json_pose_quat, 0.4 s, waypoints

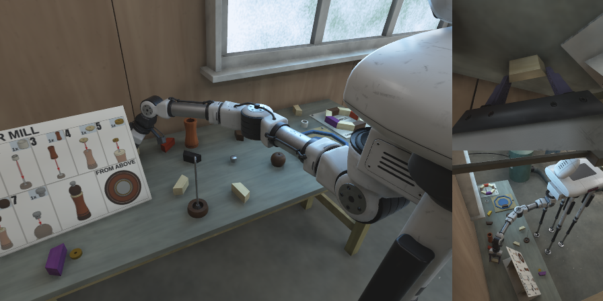R 975 285 29, 34 40 -85, -77 63 -1, 73. Base. Camera 76 461 617, 68 -47 -57, -56 -83 2
{"arm": {"position": [0.975, 0.285, 0.029], "rotation": [0.248, -0.414, 0.869, 0.113], "gripper": 0.073}, "base": [0.000, 0.000, 0.000]}

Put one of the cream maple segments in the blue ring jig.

{"arm": {"position": [0.943, 0.250, 0.072], "rotation": [0.263, -0.366, 0.888, 0.094], "gripper": 0.063}}
